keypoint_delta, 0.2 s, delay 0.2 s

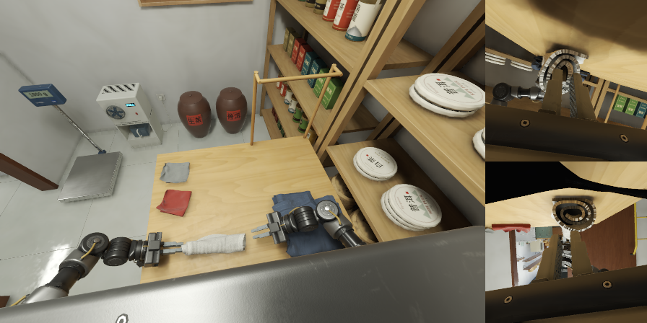R 51 754 181, -87 48 -13, 23 16 -96, 13. L -251 781 135, 90 41 13, -19 11 97, 11. Base. Head -9 54. Camera 1623, 0 81 58, 100 0 0

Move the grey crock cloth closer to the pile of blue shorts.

R499493500501502500503506501 L494497499499502500499503500 E499500
